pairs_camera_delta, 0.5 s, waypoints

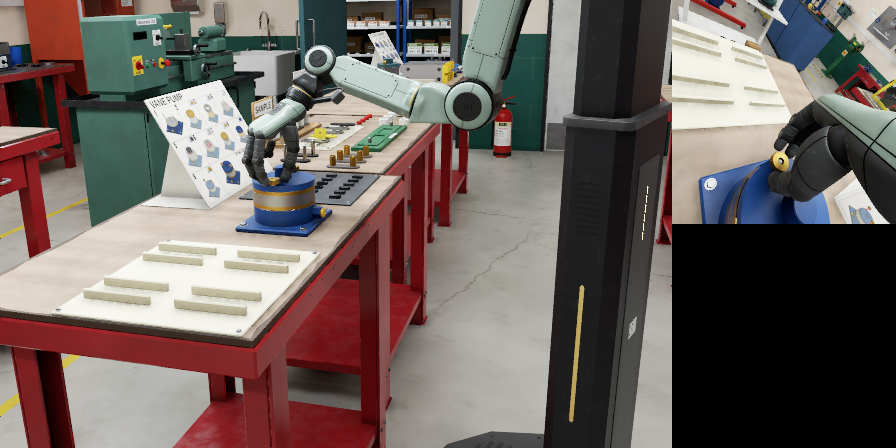R -134 -104 1569, -2 96 28, -88 12 -46, 31, tips 18 30 149, 31 80 150, 8 80 150, -13 49 79. Base. Camera 490, -2 -95 -30

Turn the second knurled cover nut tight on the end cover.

position x=+0 y=+6 z=-1 rotation rx=-0.4 ry=+10.4 rz=+3.3 grip=-22 thumb thumb_x=+1 thumb_y=+7 thumb_z=+0 index index_x=+0 index_y=-4 index_z=+0 middle middle_x=+0 middle_y=-3 middle_z=+0 ring ring_x=+0 ring_y=+0 ring_z=+0 | base forward=+0 left=+0 turn_left=+0.0
